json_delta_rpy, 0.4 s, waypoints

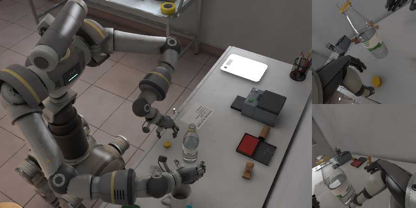R 699 25 123, -36 77 -53, 91 42 0, 81, tips 13 -10 103, 18 89 104, 3 90 105, -11 90 102, -24 88 86. L 536 131 66, 0 0 -100, -77 -64 0, 50, tips 13 -8 105, 20 -70 105, 5 -70 105, -8 -34 56, -18 -33 50. Camera 968 -569 1093, -40 58 -71, 84 54 -3

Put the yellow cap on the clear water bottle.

{"right": {"position": {"x": 0.3, "y": 0.1, "z": 0.0}}, "left": {"position": {"x": 0.2, "y": -0.1, "z": -12.0}, "grip": 0.59, "thumb": {"thumb_x": 0.0, "thumb_y": -2.0, "thumb_z": 0.0}, "index": {"index_x": 0.0, "index_y": 2.0, "index_z": 0.0}, "middle": {"middle_x": 0.0, "middle_y": 2.0, "middle_z": 0.0}, "ring": {"ring_x": 0.0, "ring_y": 0.0, "ring_z": 0.1}, "little": {"little_x": 0.2, "little_y": 0.0, "little_z": 0.1}}}
